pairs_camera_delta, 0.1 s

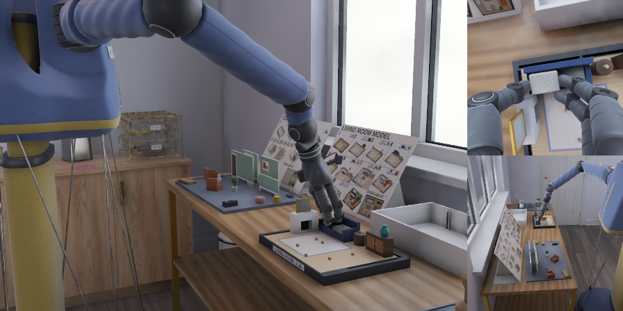R 264 163 1475, 31 89 34, 21 28 -94, 42, tips 0 -36 176, 15 31 178, -15 27 177. Base. Camera 508, -2 -98 -18

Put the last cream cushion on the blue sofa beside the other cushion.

position x=+0 y=+9 z=+2 rotation rx=+0.4 ry=+0.1 rz=-0.8 grip=-15 thumb thumb_x=+0 thumb_y=+5 thumb_z=-1 index index_x=+0 index_y=-7 index_z=-1 middle middle_x=+0 middle_y=+0 middle_z=+0
